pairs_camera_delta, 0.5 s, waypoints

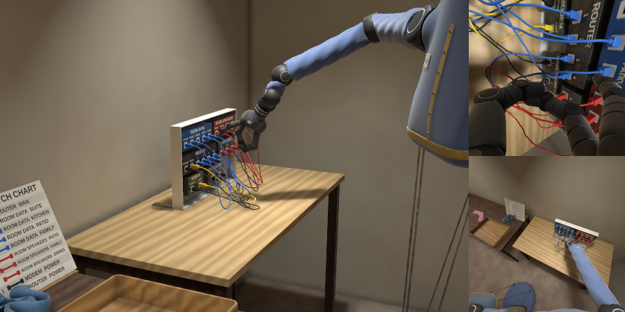R 12 -42 2444, -52 74 43, -74 -64 22, 23, tips 0 -14 160, 15 89 179, -15 -26 155. Base. Camera 1573, 0 -97 -23

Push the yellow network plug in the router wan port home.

position x=+0 y=+1 z=+0 rotation rx=+0.0 ry=+0.0 rz=-0.3 grip=+22 thumb thumb_x=+0 thumb_y=-20 thumb_z=+7 index index_x=+0 index_y=-1 index_z=+1 middle middle_x=+0 middle_y=+2 middle_z=-4 | base forward=+0 left=+0 turn_left=+0.0
